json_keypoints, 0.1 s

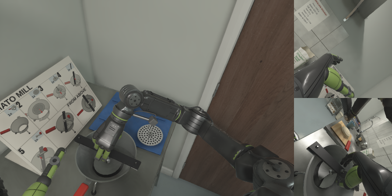R 515 -105 135, 28 7 -96, -17 99 2, 43, tips 15 18 124, 24 76 125, 7 76 126, -10 41 64, -21 38 58. L 497 97 413, 64 -76 12, -75 -65 -10, 96, tips 15 12 123, 21 -106 124, 4 -106 125, -13 -107 122, -28 -104 102. Camera 239 135 727, 35 -64 -68, -84 -54 7
{"right": {"points": [481.2, -112.6, 250.1, 519.8, -136.0, 134.4, 509.3, -73.6, 135.7], "thumb": [14.9, 17.7, 124.4], "index": [24.0, 76.0, 125.4], "middle": [6.8, 76.0, 125.5], "ring": [-9.8, 40.8, 64.2], "little": [-21.3, 38.5, 57.6]}, "left": {"points": [420.0, 188.5, 398.5, 453.3, 59.7, 407.2, 540.5, 135.3, 418.7], "thumb": [15.0, 12.0, 123.1], "index": [21.1, -105.6, 124.2], "middle": [4.0, -106.2, 125.3], "ring": [-12.6, -106.9, 121.5], "little": [-28.2, -104.4, 102.2]}}

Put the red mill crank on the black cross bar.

{"right": {"points": [481.3, -112.6, 257.0, 519.8, -135.8, 141.3, 509.4, -73.8, 142.5], "thumb": [14.9, 17.8, 124.4], "index": [23.9, 76.0, 125.3], "middle": [6.8, 76.5, 125.5], "ring": [-9.7, 40.7, 65.5], "little": [-21.3, 38.4, 59.4]}, "left": {"points": [419.8, 188.5, 398.7, 453.1, 59.7, 407.3, 540.3, 135.3, 418.9]}}
